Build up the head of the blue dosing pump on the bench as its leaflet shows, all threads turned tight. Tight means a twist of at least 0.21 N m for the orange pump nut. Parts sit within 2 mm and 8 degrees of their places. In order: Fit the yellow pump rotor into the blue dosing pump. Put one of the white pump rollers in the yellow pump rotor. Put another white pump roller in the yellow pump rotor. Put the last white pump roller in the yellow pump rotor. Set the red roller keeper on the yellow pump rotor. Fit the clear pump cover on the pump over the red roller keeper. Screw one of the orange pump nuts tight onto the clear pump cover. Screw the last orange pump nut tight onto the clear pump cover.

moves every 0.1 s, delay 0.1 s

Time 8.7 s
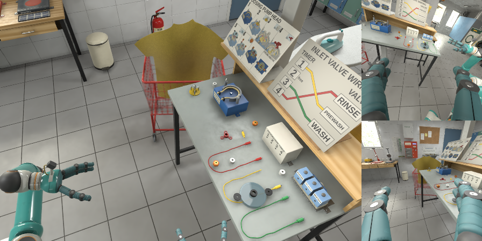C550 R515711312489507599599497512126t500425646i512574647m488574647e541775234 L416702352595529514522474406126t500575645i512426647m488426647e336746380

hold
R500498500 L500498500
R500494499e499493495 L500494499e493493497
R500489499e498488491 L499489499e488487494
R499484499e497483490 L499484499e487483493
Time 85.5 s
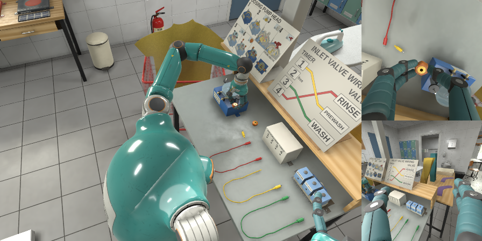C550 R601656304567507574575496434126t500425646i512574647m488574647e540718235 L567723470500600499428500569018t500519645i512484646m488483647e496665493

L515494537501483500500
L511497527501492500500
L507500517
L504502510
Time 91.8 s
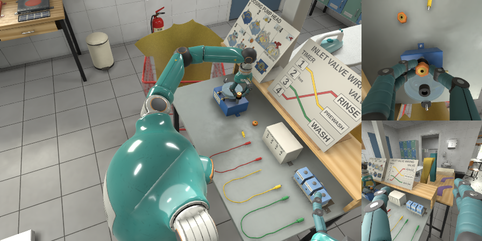C550 R601656304567507574575496434126t500425646i512574647m488574647e539718235 L575727489500600500403500475023t500522645i512483646m488481647e501674493

L500500500500452500500t500506500
L500500500500447500500t500503500
L500500500500445500500t500499500
L499500500500445500500t500499500
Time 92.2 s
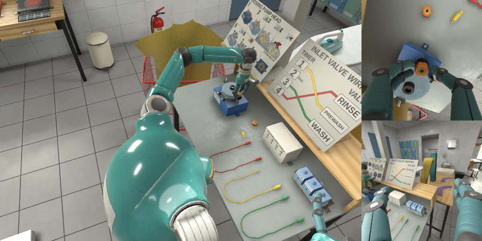C550 R601656304567507574575496434126t500425646i512574647m488574647e540718235 L575727489500600500440500420035t500527645i512475646m488475647e500674493

L499500500500445501500t500499500e499496500
L500501500500445501500
L500500500501445500500
L500499500501446500500
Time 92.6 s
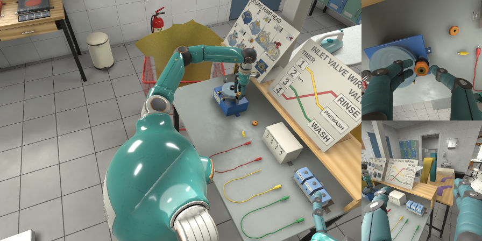C550 R601656304567507574575496434126t500425646i512574647m488574647e540718235 L575728489500600499519499402034t500526645i512475646m488475647e501673493

L500501500500446500500
L500501499500445500500
L500500499501445500500e499495499
L500500500501445500500
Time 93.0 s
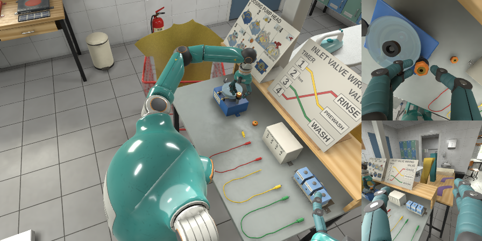C550 R601656304567507574575496434126t500425646i512574647m488574647e540718235 L575727489500600499585500447034t500526645i512475646m488475647e500673493

L500500500500445500500
L500502500500445500500
L500500500500446500500
L500499500500446500500
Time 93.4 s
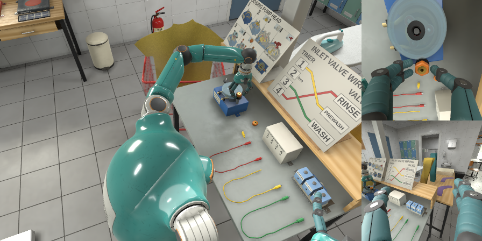C550 R601656304567507574575496434126t500425646i512574647m488574647e539718235 L575728489500600500596500527034t500526645i512475646m488475647e500671493

L501500500501445500500
L501500500501445500500e501495499
L500500499500445500500
L500500500500445500500
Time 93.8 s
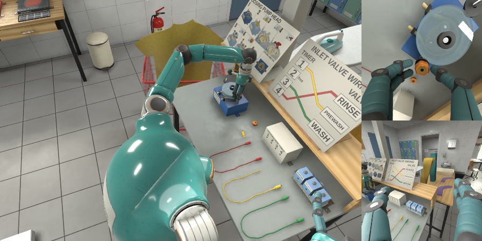C550 R601656304567507574575496434126t500425646i512574647m488574647e540718235 L575727489500600500545500589034t500526645i512475646m488475647e500670493

L500501500500446500500
L500501500500446500500
L500500500500445500500
L500500501500445500500
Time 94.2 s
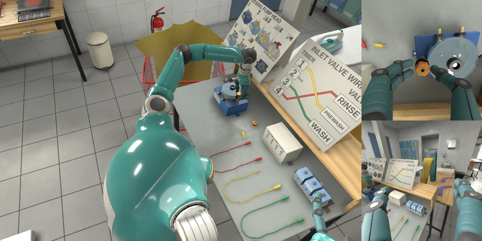C550 R601656304567507574575496434126t500425646i512574647m488574647e540718235 L575727489500600500465500594034t500526645i512475646m488475647e500670493

L500500501500448500500e501495499
L500500500500459500500
L500499500500472500500
L500501500500485500500
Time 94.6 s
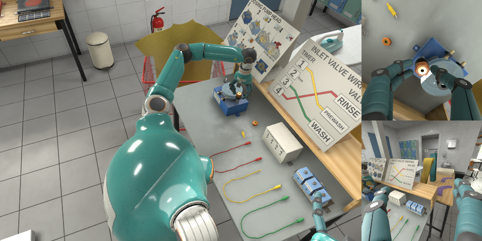C550 R601656304567507574575496434126t500425646i512574647m488574647e540718235 L575727489500600500411500546034t500526645i512475646m488475647e500668493

hold
hold
hold
L498499500500501501500t500492500i500507500m500508500
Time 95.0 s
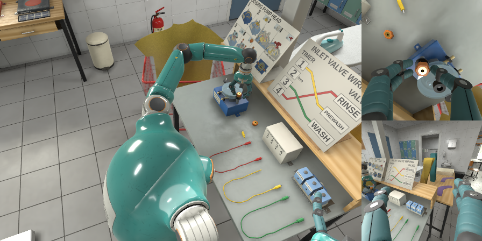C550 R601656304567507574575496434126t500425646i512574647m488574647e540718235 L575727489500600500406500533034t500526645i512475646m488475647e500668493

L497498500500502501500t500489500i500511500m500511500
L498498500500503500500t500495500i500504501m500504500
L500499500500503500500t500496498i500502499m500503499
L500500500500504500500t500489494i500506497m500508496
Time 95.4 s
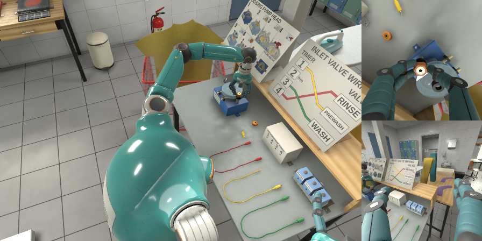C550 R601656304567507574575496434126t500425646i512574647m488574647e540718235 L574727489500600500407500536022t500520646i512481647m488481647e500668493

L500500500500506500500t500481491i500512495m500514494
L501499500500512500500
L501499500500520500500t500481492i500513495m500515494
L501499500500534500500i500513496m500515495
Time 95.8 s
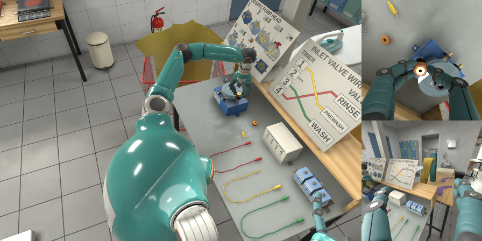C550 R601656304567507574575496434126t500425646i512574647m488574647e540718235 L574727489499600500413499549018t500518644i512483645m488483646e500668493

L501499500500548500500
L501499500499554500500
L501499499499555500500
L501499499500555500500
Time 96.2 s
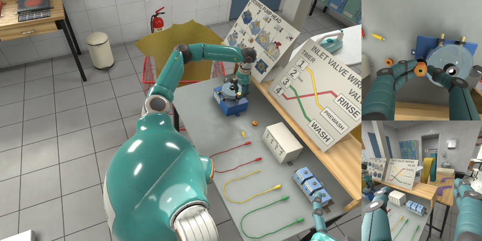C550 R601656304567507574575496434126t500425646i512574647m488574647e540718235 L574727489500600500466500594018t500518644i512484645m488483646e500670493

L501499499500555500500
L501499498499555500500e503498499
L501499498499555501500
L501499498500555500500
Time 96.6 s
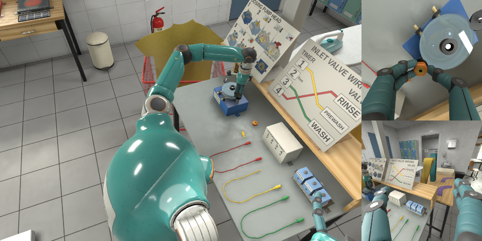C550 R601656304567507574575496434126t500425646i512574647m488574647e540718235 L575727490500600500547500588018t500518644i512484646m488483646e500670493

L500499498500555500500
L500499498499554500500
L500499498499554501500
L499499498499555500500
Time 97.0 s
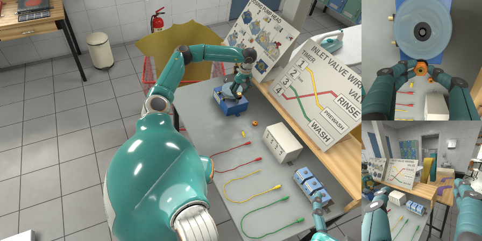C550 R601656304567507574575496434126t500425646i512574647m488574647e540718235 L575727489500600500597500526018t500518644i512484646m488483646e501671493

L499499498499555500500
L498499498500555500500
L498499498500555501500e500498500
L498499498499555501500
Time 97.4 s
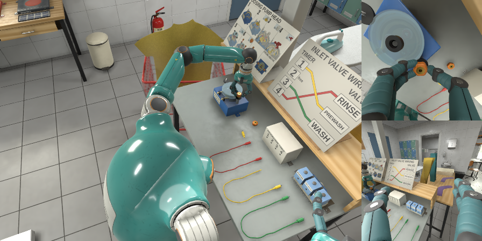C550 R601656304567507574575496434126t500425646i512574647m488574647e539718235 L575727489500600500584500446018t500518644i512484646m488483646e501673493

L498499499499555500500
L498499499499555500500
L498499500500555501500
L498499500500554501500
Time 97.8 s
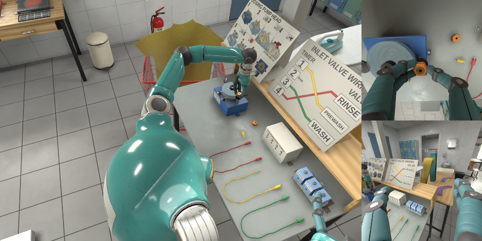C550 R601656304567507574575496434126t500425646i512574647m488574647e540718235 L575727488500600500517500401018t500518644i512483646m488483646e501673493

L498499500499554500500
L498499501499555500500
L498499501499555500500e499498500
L499499501500555500500
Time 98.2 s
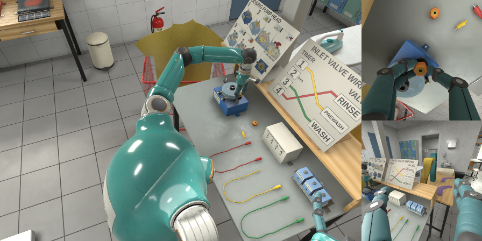C550 R601656304567507574575496434126t500425646i512574647m488574647e540718235 L574727488500600500439500421018t500518644i512483646m488483646e500674494

L499500501500553500500
L500499501500543501500
L500499501500531501500
L500499500500517500500
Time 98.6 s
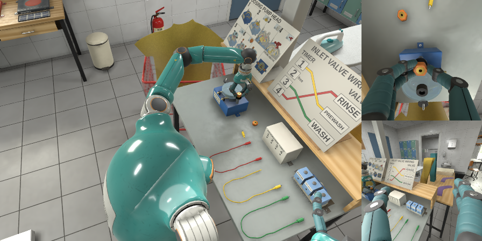C550 R601656304567507574575496434126t500425646i512574647m488574647e540718235 L574727489499600501402499479018t500518644i512483646m488483646e500674494

hold
L500499500499501500500
Lt500482492i500513494m500515494
hold
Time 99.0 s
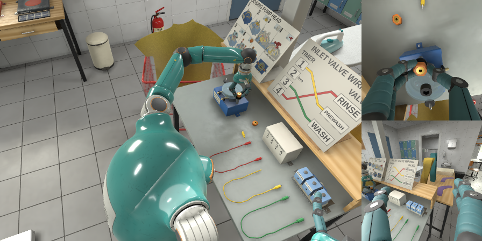C550 R601656304567507574575496434126t500425646i512574647m488574647e540718235 L574727489500600500401500489018t500518644i512483646m488483646e500674494

Lt500486495i500510496m500511496
L500499500501498500500t500495499i500503499m500504499
L500499500501497500500t500501500i500499500m500499500
L500499500500495500500t500502500i500498501m500498500
L500500500500492500500t500503499i500497500m500497499
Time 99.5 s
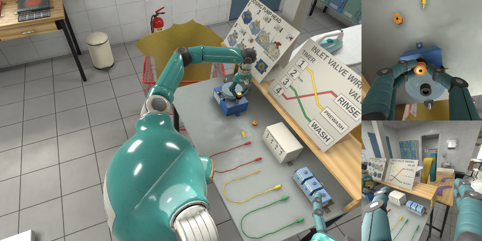C550 R601656304567507574575496434126t500425646i512574647m488574647e540718235 L574727489500600501401500487020t500519645i512483646m488482647e500674494

L500500500500486500500t500504499i500496500m500496499
L500500500500477500500t500505500i500494500m500495500
L500500499500463500500t500503501
L501500499500452500500t500502501i500497501
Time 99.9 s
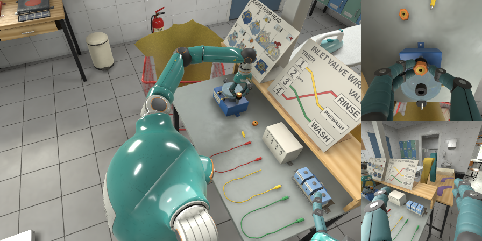C550 R601656304567507574575496434126t500425646i512574647m488574647e540718235 L574727489500600500406500465028t500524644i512479646m488478646e500674494

L501500499501447500500e501496499
L500500500501445500500
L500500500500445500500
L500501500500445500500
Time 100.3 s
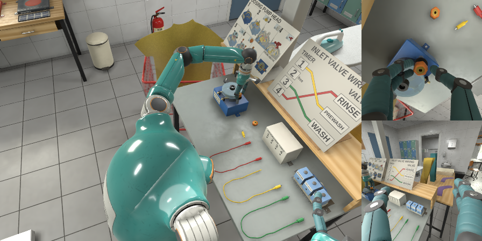C550 R601656304567507574575496434126t500425646i512574647m488574647e539718235 L574727488499600500458500409033t500526645i512475647m488476646e500673493

L501500500501445500500
L501500500501445500500
L501500500501445499500e500495500
L501500500501446499500
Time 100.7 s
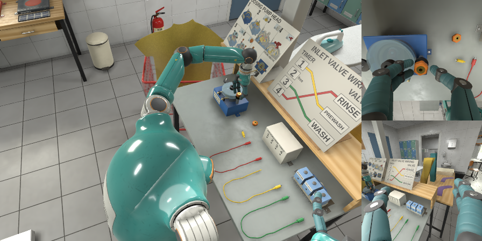C550 R601656304567507574575496434126t500425646i512574647m488574647e539718235 L575727488499600500538500408033t500526645i512475647m488476646e501673493

L500499500501446500500
L500499501500445500500
L500500501500445500500
L500500501501445500500
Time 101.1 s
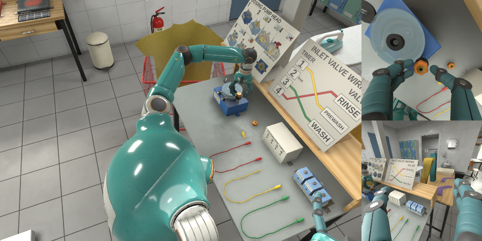C550 R601656304567507574575496434126t500425646i512574647m488574647e540718235 L575727489500600500594500466033t500526645i512475647m488476646e501672493

L500500501501445500500
L500500500501445500500
L500500501501445500500e499495499
L500500501501446500500
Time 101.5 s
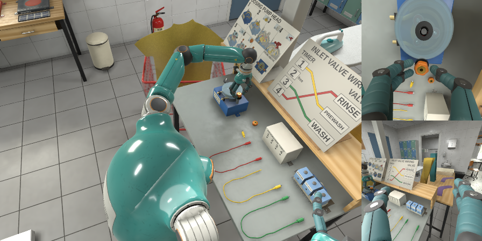C550 R601656304567507574575496434126t500425646i512574647m488574647e540718235 L575727489499600500589501546033t500526645i512475647m488476646e501672493

L499500501500446499500
L499501500500445499500
L499500500501445500500
L500500499501445500500
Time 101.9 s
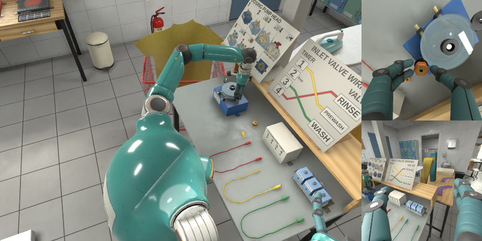C550 R601656304567507574575496434126t500425646i512574647m488574647e540718235 L575727489500600500526500597033t500526645i512475647m488476646e500670493

L500500499500445500500
L499500500500445500500e500494499
L499500500501445500500
L499499500501448500500
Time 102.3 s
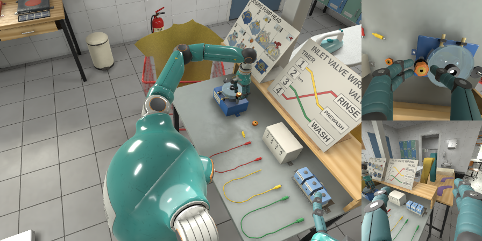C550 R601656304567507574575496434126t500425646i512574647m488574647e540718235 L574727489499600500446500584033t500526645i512475647m488476646e500669493

L500500499500459500500
L500500500500472500500
L500500500500486500500
hold
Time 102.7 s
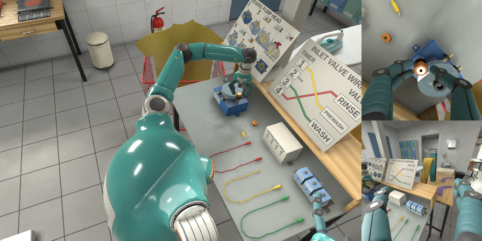C550 R601656304567507574575496434126t500425646i512574647m488574647e540718235 L574727489499600500407499537033t500526645i512475647m488476646e500668493

hold
L500500500500501499500t500496500i500504500m500503500
L500500500500502499500t500492500i500508500m500507500
L499500500500502499500t500495499i500505499m500504500
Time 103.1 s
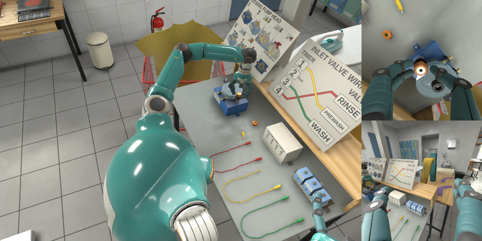C550 R601656304567507574575496434126t500425646i512574647m488574647e540718235 L574727489500600500406500534032t500525645i512476647m488476646e500668493

L500500500500502500500t500498500i500503500
L500500501500504500500t500496500i500505500m500499500
L500500501500506500500
L499500500500512500500t500499500i500501500m500501500
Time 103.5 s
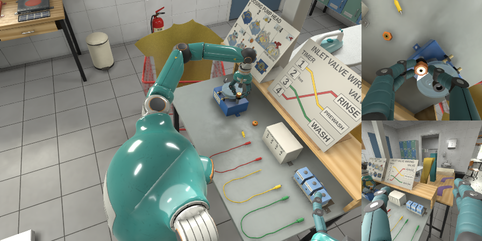C550 R601656304567507574575496434126t500425646i512574647m488574647e540718235 L574727489500600500407500538022t500520645i512481647m488479646e500668493

L500501500500520500500t500493497i500507497m500507498
L501501501500534500500t500485493i500512495m500513496
L501500501500548500500t500483493i500513495m500514496
L501499501500554500500t500487494i500510496m500511496
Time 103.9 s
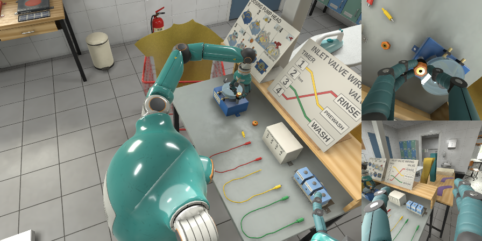C550 R601656304567507574575496434126t500425646i512574647m488574647e540718235 L574727489500600500424500565017t500517645i512485646m488481646e499669493

L502499500500555500500t500485493i500510496m500512496
L502500500500554500500t500486494i500509496m500511496
L502499499500555500500t500485493i500510496m500512496e502498499
L502499499500555500500t500483492i500512495m500514495
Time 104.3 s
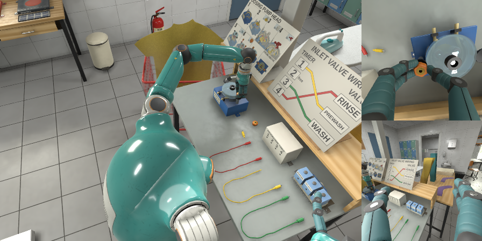C550 R601656304567507574575496434126t500425646i512574647m488574647e540718235 L574727490500600500496500600016t500517644i512485646m488481646e500671493

L502499499500555500500t500482492
L501499498500555500500
L501499497500555500500
L501500497500555500500
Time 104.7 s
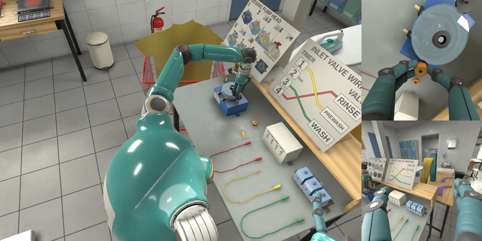C550 R601656304567507574575496434126t500425646i512574647m488574647e540718235 L575727490501600500571499571016t500517644i512486645m488482646e500671493

L500500497500555501500
L500499497500555501500
L499499497499555500500
L499499497499555500500e500498500
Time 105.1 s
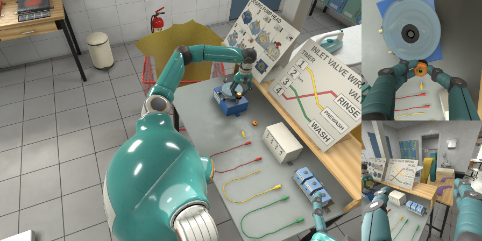C550 R601656304567507574575496434126t500425646i512574647m488574647e540718235 L575727489500600501600500496016t500517644i512486645m488482646e501672493

L498500497500555500500
L498500498500555500500
L497499498500555501500
L497499498500555501500
